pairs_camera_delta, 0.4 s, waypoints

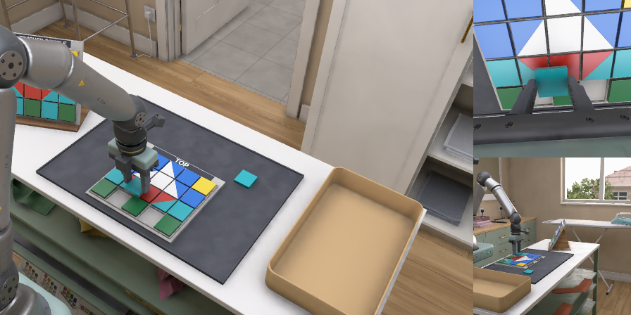R -244 61 1198, -6 71 70, 85 41 -34, 45. Base. Camera 1818, 7 -71 -70

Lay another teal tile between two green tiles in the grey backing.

position x=-43 y=+15 z=-10 rotation rx=-0.2 ry=-0.2 rz=+0.2 grip=-6 | base forward=+0 left=+0 turn_left=+0.0
